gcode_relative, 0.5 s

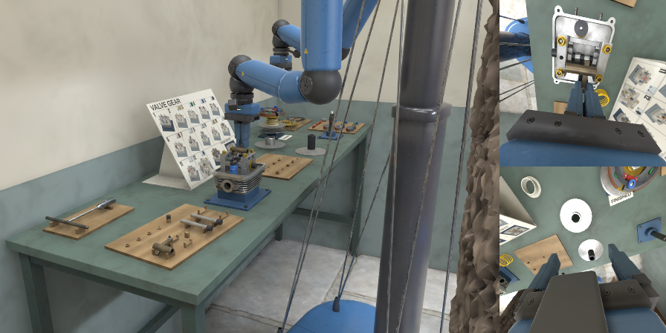R 562 -393 265, 0 0 -100, 0 -100 0, 94. L 356 130 158, 0 0 -100, 98 18 0, 9. Base. Camera -435 1143 484, 58 -76 -30, -80 -60 0

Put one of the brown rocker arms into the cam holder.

T2 G91 G1 X0.2 Y-0.4 Z-15.8 A0.0 B0.0 C0.0 S0.2
